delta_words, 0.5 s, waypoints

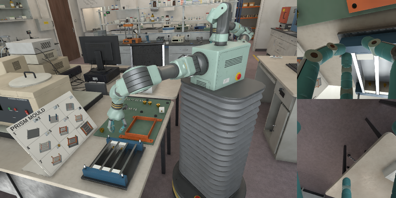R 490 319 1373, 0 100 0, -98 0 22, 142, tips 0 -82 147, 71 41 147, -71 41 147. L -233 594 827, -24 97 0, 97 24 -2, 21, tips 0 35 147, 9 -5 147, -9 -5 147. Base. Camera 692, -3 44 90, 100 6 0

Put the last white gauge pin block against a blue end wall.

R right 0 tipaway 0 L right 89 down 5 away 138 tipnear 2 cw 37 tipright 6 close 1t500500500i499500500m500500500 B500500500
